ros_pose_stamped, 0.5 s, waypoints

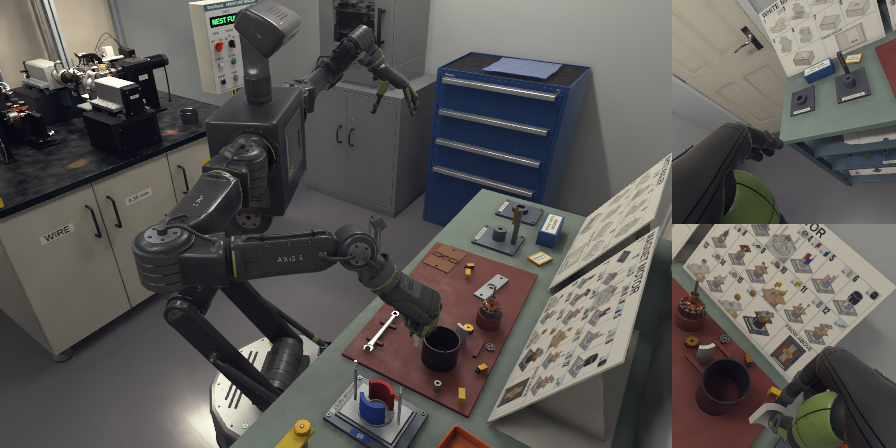R 422 -435 147, 6 10 -99, 99 -12 5, 0, tips 15 39 124, 16 56 126, 6 45 65, -10 42 57, -22 41 52. L 333 302 306, 0 0 -100, -100 0 0, 96, tips 15 12 123, 21 -106 124, 4 -106 125, -13 -107 122, -28 -104 102. Base. Camera 376 -1083 775, -13 84 -53, 99 15 -1
right_pose: {position: {x: 0.4225, y: -0.4348, z: 0.1470}, orientation: {x: -0.747, y: -0.662, z: -0.057, w: 0.017}}
right_gripper: {position: 0.0000}
right_thumb: {thumb_x: 0.0150, thumb_y: 0.0387, thumb_z: 0.1243}
right_index: {index_x: 0.0159, index_y: 0.0563, index_z: 0.1259}
right_middle: {middle_x: 0.0064, middle_y: 0.0448, middle_z: 0.0649}
right_ring: {ring_x: -0.0104, ring_y: 0.0415, ring_z: 0.0574}
right_little: {little_x: -0.0219, little_y: 0.0414, little_z: 0.0518}
left_pose: {position: {x: 0.3327, y: 0.3020, z: 0.3062}, orientation: {x: 0.708, y: -0.707, z: -0.001, w: 0.001}}
left_gripper: {position: 0.0960}
left_thumb: {thumb_x: 0.0150, thumb_y: 0.0120, thumb_z: 0.1231}
left_index: {index_x: 0.0211, index_y: -0.1057, index_z: 0.1242}
left_middle: {middle_x: 0.0040, middle_y: -0.1062, middle_z: 0.1253}
left_ring: {ring_x: -0.0126, ring_y: -0.1069, ring_z: 0.1215}
left_little: {little_x: -0.0282, little_y: -0.1044, little_z: 0.1022}
base: {forward: 0.0000, left: 0.0000, turn_left: 0.000}

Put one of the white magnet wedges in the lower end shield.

right_pose: {position: {x: 0.3868, y: -0.5202, z: 0.1495}, orientation: {x: -0.882, y: -0.466, z: -0.070, w: -0.007}}
right_thumb: {thumb_x: 0.0161, thumb_y: 0.0470, thumb_z: 0.1216}
right_index: {index_x: 0.0175, index_y: 0.0488, index_z: 0.1229}
right_middle: {middle_x: 0.0064, middle_y: 0.0443, middle_z: 0.0650}
right_ring: {ring_x: -0.0105, ring_y: 0.0417, ring_z: 0.0573}
right_little: {little_x: -0.0214, little_y: 0.0410, little_z: 0.0520}
left_pose: {position: {x: 0.3325, y: 0.3019, z: 0.3063}, orientation: {x: 0.708, y: -0.707, z: 0.000, w: 0.001}}
base: {forward: 0.0001, left: 0.0001, turn_left: 0.000}
